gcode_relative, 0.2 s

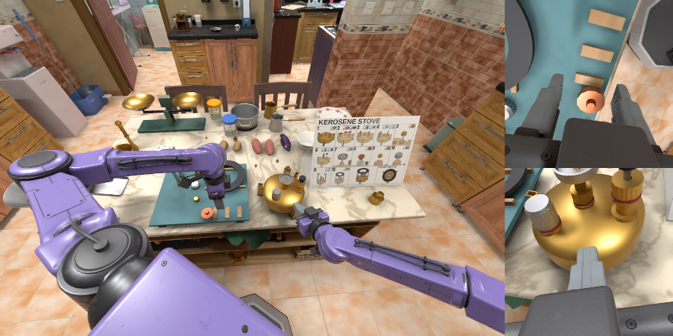R 489 71 94, 56 67 -49, 77 -64 1, 0. L 355 318 134, 1 0 -100, -79 -62 0, 54. Base. Head 31 49. Camera 115 40 702, 56 34 -75, 51 -86 0

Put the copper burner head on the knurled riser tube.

T2 G91 G1 X-20.8 Y16.0 Z-11.8 A0.2 B0.3 C7.7 S54.3
